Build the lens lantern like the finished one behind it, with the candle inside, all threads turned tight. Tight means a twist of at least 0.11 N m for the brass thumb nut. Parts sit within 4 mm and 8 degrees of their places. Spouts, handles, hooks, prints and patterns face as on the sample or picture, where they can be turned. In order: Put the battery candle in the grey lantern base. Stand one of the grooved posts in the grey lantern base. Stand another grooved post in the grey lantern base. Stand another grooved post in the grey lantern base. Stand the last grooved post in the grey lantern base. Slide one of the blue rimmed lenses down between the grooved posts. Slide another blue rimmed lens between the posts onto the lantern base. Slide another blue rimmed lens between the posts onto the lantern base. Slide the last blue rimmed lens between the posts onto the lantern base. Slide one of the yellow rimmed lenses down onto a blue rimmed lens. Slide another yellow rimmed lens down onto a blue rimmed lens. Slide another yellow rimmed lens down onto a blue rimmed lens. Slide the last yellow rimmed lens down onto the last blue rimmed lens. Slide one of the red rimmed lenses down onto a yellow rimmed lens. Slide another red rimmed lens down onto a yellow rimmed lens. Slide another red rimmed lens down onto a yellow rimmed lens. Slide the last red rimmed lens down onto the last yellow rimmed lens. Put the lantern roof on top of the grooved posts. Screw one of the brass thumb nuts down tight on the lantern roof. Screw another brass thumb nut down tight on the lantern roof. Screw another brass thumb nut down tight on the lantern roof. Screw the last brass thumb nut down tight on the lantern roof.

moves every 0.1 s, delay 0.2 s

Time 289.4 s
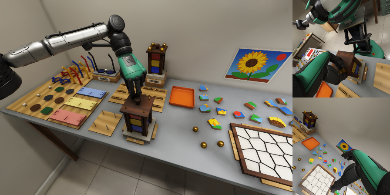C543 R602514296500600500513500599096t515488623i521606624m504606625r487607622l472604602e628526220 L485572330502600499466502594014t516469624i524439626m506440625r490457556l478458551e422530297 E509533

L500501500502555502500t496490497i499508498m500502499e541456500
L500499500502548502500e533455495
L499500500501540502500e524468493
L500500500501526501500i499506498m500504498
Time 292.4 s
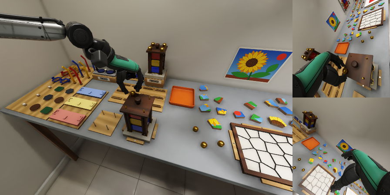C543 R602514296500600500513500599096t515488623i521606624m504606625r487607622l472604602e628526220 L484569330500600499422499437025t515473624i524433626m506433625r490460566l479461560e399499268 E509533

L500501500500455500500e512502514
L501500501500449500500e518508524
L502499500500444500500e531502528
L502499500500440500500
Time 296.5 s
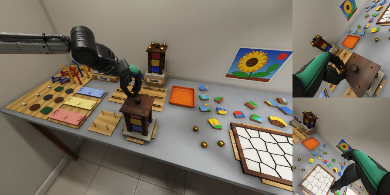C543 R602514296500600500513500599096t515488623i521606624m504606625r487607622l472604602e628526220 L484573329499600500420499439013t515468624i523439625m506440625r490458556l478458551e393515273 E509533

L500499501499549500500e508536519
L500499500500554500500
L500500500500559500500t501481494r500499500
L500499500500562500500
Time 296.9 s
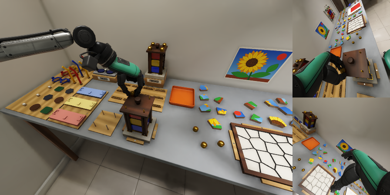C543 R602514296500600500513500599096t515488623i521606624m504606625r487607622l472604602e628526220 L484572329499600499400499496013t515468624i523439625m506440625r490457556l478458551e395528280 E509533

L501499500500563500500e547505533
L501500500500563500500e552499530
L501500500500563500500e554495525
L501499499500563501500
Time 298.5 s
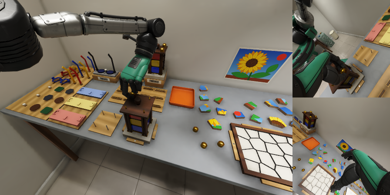C543 R602514296500600500513500599096t515488623i521606624m504606625r487607622l472604602e628526220 L485572329500600498559501581014t514468624i523439625m506440625r490457556l478458551e440514297 E509533

L499491500501493500500t500501500i500499500m501499500e502490497
L500489500501480500500t500501500i500498500m500498500
L500492501501464500500t500501499i500498500m500498500
L499497501500449500500t500503500i500496500m500495500r500501502l500501501e478504499
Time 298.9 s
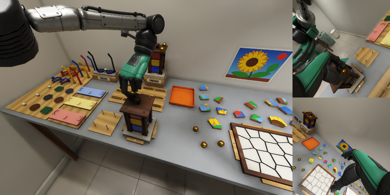C543 R602514296500600500513500599096t515488623i521606624m504606625r487607622l472604602e628526220 L485569329500600499550501587017t514470624i523438625m507439625r490457556l478458551e440511296 E509533

L498499502500440500500i500496500r500502506l501502505
L498499501500437500500t501502500m500497500r500501504l500501504e453510494
L498500500500437500500r500503504l501502504e443518490
L498499499500437499500r500502504l501502503
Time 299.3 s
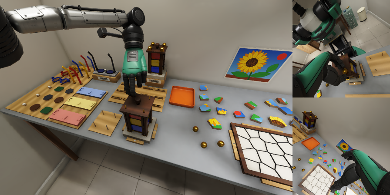C543 R602514296500600500513500599096t515488623i521606624m504606625r487607622l472604602e628526220 L485568329500600499476501597024t514473624i523434625m507434625r490458560l478460554e428513294 E509533

L498500499500437499500l501501503
L499499500500436499500e449494468
L499500500500437499500r500500502l500500501
L499499499501438500500l500500501e464484464
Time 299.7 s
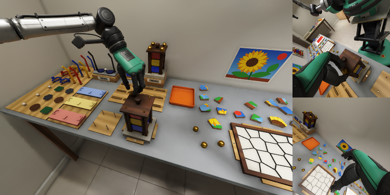C543 R602513296500600500513500599096t515488623i521606624m504606625r487607622l472604602e628526220 L485568329500600498406500533025t515473624i523433625m507434625r490460564l479461558e406515285 E509533

L500499499501442500500m500499500r500499501l500500501
L501499499502448499500r500499501e489471472
L501500499501453499500
L500499499501457499500e508465481
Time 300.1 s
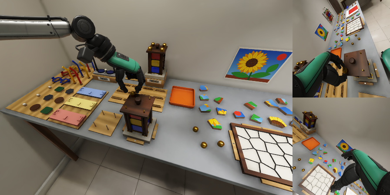C543 R602514296500600500513500599096t515488623i521606624m504606625r487607622l472604602e628526220 L484569330499600498407499464025t515473624i523433625m507433625r490460566l479461559e397508273 E509533

L500499499501459500500e509475489
L500500498500461500500e509488499
L500500499500458500500e509499509
L501500500500452500500e514505519
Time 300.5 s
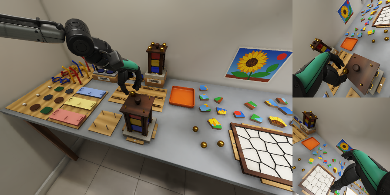C543 R602514296500600500513500599096t515488623i521606624m504606625r487607622l472604602e628526220 L484569330500600499448499415025t515473624i523433625m507433625r490460566l479461559e399498268 E509533

L501500501500446500500e524506527
L502500501500442500500
L501499500500439500500
L501499499500437501500e560484521
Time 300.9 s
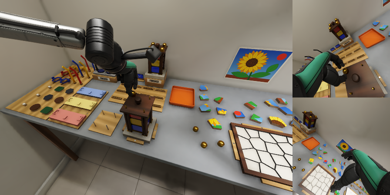C543 R602514296500600500513500599096t515488623i521606624m504606625r487607622l472604602e628526220 L484569330500600500521500402025t515473624i523433625m507433625r490460566l479461559e408499277 E509533

L501500499500436501500
L502501499499436501500e556497517
L501501499499437500500e552499512
L500500499499437500500
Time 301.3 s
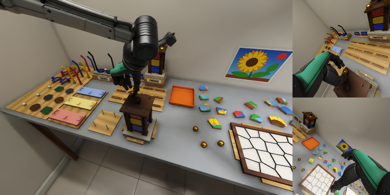C543 R602514296500600500513500599096t515488623i521606624m504606625r487607622l472604602e628526220 L484569329500600501583500444025t515473624i523433625m507433625r490460566l479461559e430495285 E509533

L500501499499439500500
L500503499499449500500e521515511
L500505500500462500500
L500506500500479500500
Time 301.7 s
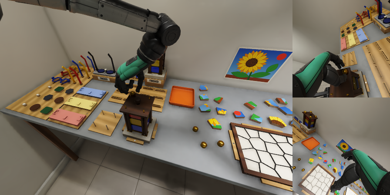C543 R602514296500600500513500599096t515488623i521606624m504606625r487607622l472604602e628526220 L485569329500600499596501529025t515473624i523433625m507433625r490460566l479461559e444498290 E509533

L500506499
hold
hold
L499500500
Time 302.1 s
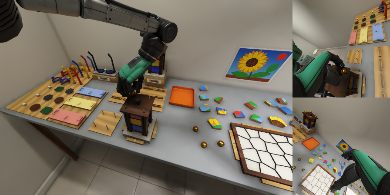C543 R602514296500600500513500599096t515488623i521606624m504606625r487607622l472604602e628526220 L485571329500600499592501540025t515473624i523433625m507433625r490460566l479461559e445501291 E509533

hold
L500500500
L500501500t500496500i500504500m500504500e502497498
L500502500
L500502500t500496500i500504500m500504500
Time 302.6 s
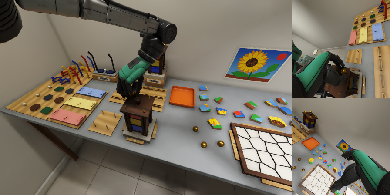C543 R602514296500600500513500599096t515488623i521606624m504606625r487607622l472604602e628526220 L485571329500600499592501540025t515473624i523433625m507433625r490460566l479461559e446500291 E509533

Lt500501500i500505500m500504500
L500500500500509500500t499500500i500502500m500502500
L500500500500522500500t501487496i499505498m499504498r500500499l500499499
L500500500500538500500t502478492i499509496m499508496r500500497l501500497
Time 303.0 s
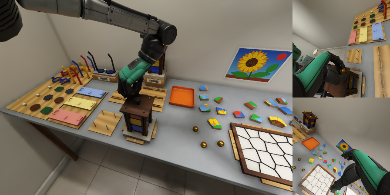C543 R602514296500600500513500599096t515488623i521606624m504606625r487607622l472604602e628526220 L485572329500600499593501536018t515472624i524439626m507439625r490460566l479461559e446500291 E509533

L500499500500551500500t502481494i499508497m500507497l501499497e482484489
L499499499500559500500t502480493i499509497m500507497r500500497
L499499499501562500500t502478492i498511496m500509496r500500497l500500498
L499499500500563500500t503474490i498513495m499511495l500500498e454492484
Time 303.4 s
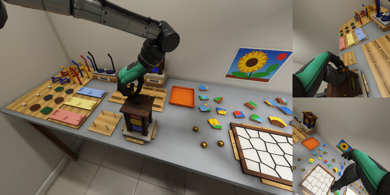C543 R602514296500600500513500599096t515488623i521606624m504606625r487607622l472604602e628526220 L485573329500600499599500483014t515468624i524439625m506440624r490460563l479460556e439495287 E509533

L499499500500563500500t503472488i497514494m499512494r500500497l500500498e445503485
L498499500500562500500r500500497l500499498e436518487
L498499500500562499500t503471488i497515495m500513495l500499498
L498499500500561499500m500513494r500499498l500499498e440528480
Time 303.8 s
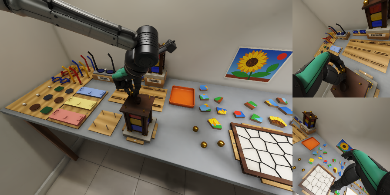C543 R602514296500600500513500599096t515488623i521606624m504606625r487607622l472604602e628526220 L485572329499600500550500413013t515467623i523439625m505440624r491460560l479460554e418496281 E509533

L498499500500559499500
L499499500500555500500t502474489m500512494r499499498l500499499
L499499500500550499500t501477491i498515495m500511495l500499499
L499499500500546499500t501478492i498514495r499499499
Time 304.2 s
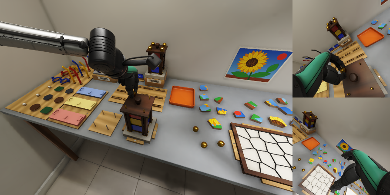C543 R602514296500600500513500599096t515488623i521606624m504606625r487607622l472604602e628526220 L484573329499600500469499405013t516467624i523438625m506440625r491459558l478459552e398508274 E509533

L499499500500545499500t501479492i498513495m499510495r500498499e487533502
L500499501499545500500t501480493e493539510
Re500500501 L499499501499547500500t501481493i498511496m500509496e502541516
L499499501499551500500
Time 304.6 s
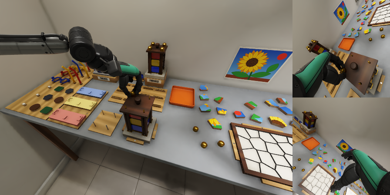C543 R602514296500600500513500599096t515488623i521606624m504606625r487607622l472604602e628526220 L484573329499600500417499445013t515467624i524439625m506440625r490457556l478458551e392520274 E509533

L500499501499556499500t501480493i498512496m500509496
L500499500499560500500t501479492m500510495
L501499500499562500500
L501499500499563500500
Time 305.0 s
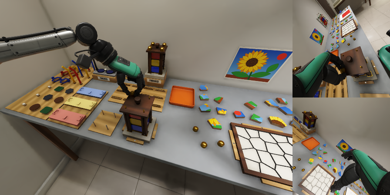C543 R602514296500600500513500599096t515488623i521606624m504606625r487607622l472604602e628526220 L484572329500600500401500515013t515468624i524439625m506440625r490457556l478458551e400529284 E509533

L501499500499564500500e554499529
L501499499499564501500e555494523
L502499499500563501500e552492517
L502499498500560501500e547479510
